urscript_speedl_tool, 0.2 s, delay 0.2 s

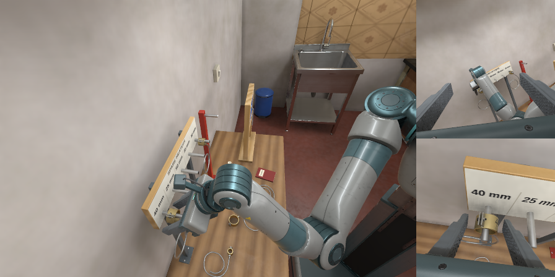R -149 519 264, -64 75 16, 25 0 97, 66. L 400 219 29, -80 7 60, 60 22 77, 128. Camera 973, -6 66 75, 100 10 0

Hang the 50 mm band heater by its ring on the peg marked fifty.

speedl(in_tool([0.000, 0.000, -0.121, 0.00, 0.00, 0.00]), a=5) # right
rq_move(124) # right
speedl(in_tool([0.000, 0.000, 0.000, 0.00, 0.00, 0.00]), a=5) # left
rq_move(0) # left
